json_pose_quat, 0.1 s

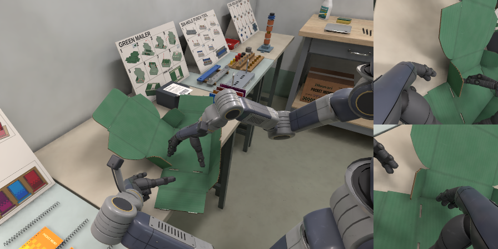R 515 14 842, -5 19 -98, 100 4 -5, 96, tips 15 -12 123, 21 106 124, 4 106 125, -12 107 122, -28 105 102. L 527 153 871, -22 -91 -34, -87 4 49, 96, tips 15 12 123, 24 -106 124, 6 -106 125, -10 -40 66, -21 -39 60. Base. Camera 211 515 1402, 42 -69 -59, -86 -52 0
{"right": {"position": [0.515, 0.014, 0.842], "rotation": [0.085, -0.691, -0.716, -0.050], "gripper": 0.096, "thumb": [0.015, -0.012, 0.123], "index": [0.021, 0.106, 0.124], "middle": [0.004, 0.106, 0.125], "ring": [-0.012, 0.107, 0.122], "little": [-0.028, 0.105, 0.102]}, "left": {"position": [0.527, 0.153, 0.871], "rotation": [0.532, 0.658, -0.485, 0.221], "gripper": 0.096, "thumb": [0.015, 0.012, 0.123], "index": [0.024, -0.106, 0.124], "middle": [0.006, -0.106, 0.125], "ring": [-0.010, -0.040, 0.066], "little": [-0.021, -0.039, 0.060]}, "base": [0.000, 0.000, 0.000]}

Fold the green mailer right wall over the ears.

{"right": {"position": [0.514, 0.011, 0.855], "rotation": [0.075, -0.678, -0.729, -0.058], "gripper": 0.092, "thumb": [0.015, -0.002, 0.124], "index": [0.021, 0.096, 0.125], "middle": [0.004, 0.100, 0.125], "ring": [-0.012, 0.102, 0.122], "little": [-0.027, 0.101, 0.104]}, "left": {"thumb": [0.015, 0.013, 0.123], "index": [0.024, -0.105, 0.124]}}
